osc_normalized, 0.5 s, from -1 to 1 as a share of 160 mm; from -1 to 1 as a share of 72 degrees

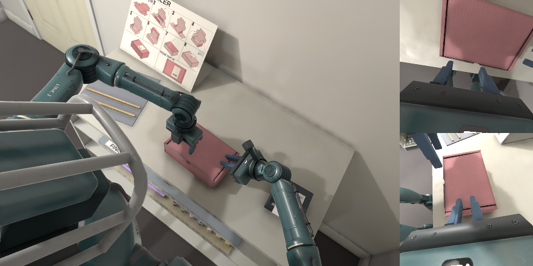R 497 -88 119, 5 73 -68, 99 2 10, 19. L 440 55 138, 1 -1 -100, 1 -100 1, 61. Base. Camera 65 -217 968, 46 26 -85, 62 -78 9

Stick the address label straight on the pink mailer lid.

[-0.104, -0.388, 0.116, -0.119, -0.228, -0.100, 0.38, 0.590, 0.299, 0.043, -0.002, 0.001, -0.011, 0.46, 0.000, 0.000, 0.000]
